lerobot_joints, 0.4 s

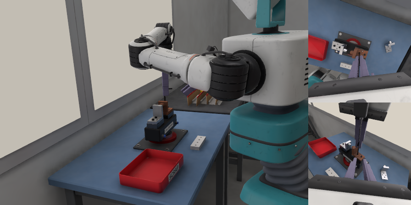R joints 65 62 -64 122 -95 44 -4, 487 -87 1049, 42 71 -57, 86 -51 0, 24. L joints 98 4 -82 63 -87 101 110, 523 -1 1058, 1 0 -100, 77 -64 0, 4. Torso joints 391. Base. Camera -344 812 1355, 73 -63 -27, -66 -75 -6
{"right_j1.pos": 64.7, "right_j2.pos": 61.9, "right_j3.pos": -64.0, "right_j4.pos": 121.9, "right_j5.pos": -94.9, "right_j6.pos": 43.9, "right_j7.pos": -3.8, "right_grip.pos": 19, "left_j1.pos": 97.7, "left_j2.pos": 4.0, "left_j3.pos": -82.3, "left_j4.pos": 63.4, "left_j5.pos": -87.3, "left_j6.pos": 100.7, "left_j7.pos": 110.2, "left_grip.pos": 3, "t1.pos": 390.9, "forward.pos": 0.0, "left.pos": 0.0, "turn_left.pos": 0.0}

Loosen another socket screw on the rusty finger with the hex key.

{"right_j1.pos": 64.7, "right_j2.pos": 61.9, "right_j3.pos": -64.0, "right_j4.pos": 121.8, "right_j5.pos": -94.9, "right_j6.pos": 44.0, "right_j7.pos": -3.8, "right_grip.pos": 19, "left_j1.pos": 98.2, "left_j2.pos": 3.1, "left_j3.pos": -83.4, "left_j4.pos": 61.3, "left_j5.pos": -86.6, "left_j6.pos": 100.5, "left_j7.pos": 162.6, "left_grip.pos": 0, "t1.pos": 390.8, "forward.pos": 0.0, "left.pos": 0.0, "turn_left.pos": 0.0}
